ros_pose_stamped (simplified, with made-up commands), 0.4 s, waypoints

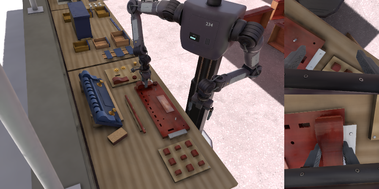R 170 -345 56, 0 1 -100, -50 -87 0, 43. L 273 141 155, 0 0 -100, 0 100 0, 110. Base. Camera 1194 425 1137, -58 -45 -68, -62 79 1
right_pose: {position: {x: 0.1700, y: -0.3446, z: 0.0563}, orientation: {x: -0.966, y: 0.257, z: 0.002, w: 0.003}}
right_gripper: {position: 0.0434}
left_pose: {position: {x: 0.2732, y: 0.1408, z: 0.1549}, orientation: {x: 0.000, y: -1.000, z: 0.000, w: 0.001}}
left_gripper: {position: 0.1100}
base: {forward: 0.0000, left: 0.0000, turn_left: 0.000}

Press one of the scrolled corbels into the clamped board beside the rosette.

right_pose: {position: {x: 0.1720, y: -0.3469, z: 0.0557}, orientation: {x: -0.966, y: 0.257, z: 0.002, w: 0.003}}
right_gripper: {position: 0.0336}
left_pose: {position: {x: 0.2732, y: 0.1407, z: 0.1550}, orientation: {x: 0.000, y: -1.000, z: -0.001, w: 0.001}}
base: {forward: -0.0001, left: -0.0002, turn_left: 0.000}
